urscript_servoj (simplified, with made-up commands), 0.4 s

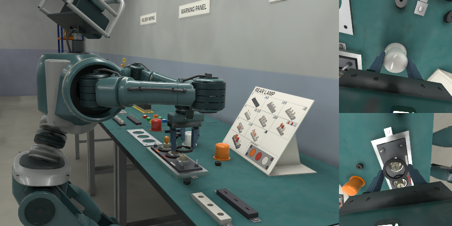R joints 92 41 -94 122 -90 87 -10, 366 -127 81, 0 0 -100, -100 0 0, 66. L joints 91 30 -101 85 -88 79 -35, 516 136 34, 0 0 -100, 100 0 0, 55. Torso joints 303. Base. Camera -113 -1164 419, 37 91 -19, 93 -37 2
right: servoj([1.6091, 0.7199, -1.6448, 2.1217, -1.5704, 1.5157, -0.1698])
right: rq_move(103)
left: servoj([1.5850, 0.5172, -1.7689, 1.4773, -1.5427, 1.3804, -0.6122])
left: rq_move(128)
set_torso([0.303])
set_base([0.000, 0.000, 0.0000])

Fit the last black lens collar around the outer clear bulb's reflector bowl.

right: servoj([1.5582, 0.7183, -1.6787, 2.1159, -1.6391, 1.4753, -0.1688])
right: rq_move(112)
left: rq_move(134)
